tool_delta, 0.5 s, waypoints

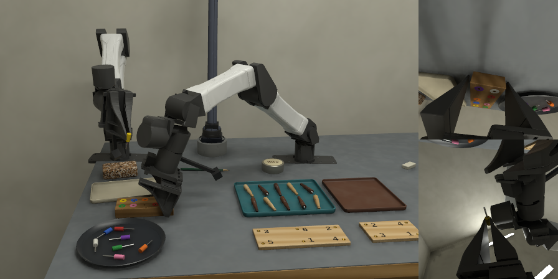R -194 320 956, 50 2 -87, 85 15 50, 9. L -105 502 960, -39 92 -3, 9 1 -100, 75. Camera 517, 0 33 95, 100 1 0

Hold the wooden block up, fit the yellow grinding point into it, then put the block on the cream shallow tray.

R500500500500500500491 L501501501500500501475
